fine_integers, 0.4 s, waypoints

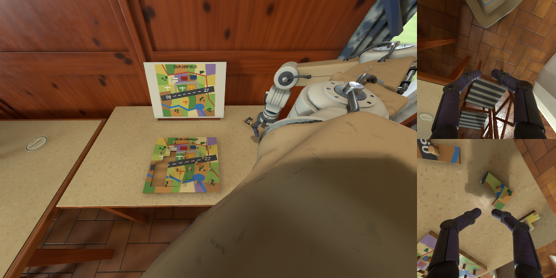R 139 -555 77, -1 -4 -100, -100 7 1, 18, tips 0 -18 146, 0 17 147. L 279 372 148, 0 0 -100, -87 49 0, 18, tips 0 17 146, 0 -17 146. Base. Head -51 52. Camera 64 -59 613, 39 -48 -79, -78 -63 0
13906,-55526,7674,21192,-22736,370,1842,0,-1788,14598,0,1714,14654,27921,37204,14843,15818,-27111,10,1799,0,1727,14577,0,-1732,14614,0,0,0,-8898,9070

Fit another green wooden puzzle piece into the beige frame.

10791,-59232,5548,21524,-22821,24,1849,0,-1746,14601,0,1694,14659,27910,37199,14811,15784,-27034,81,1801,0,1711,14589,0,-1784,14663,-2,-9,8,-8873,9069
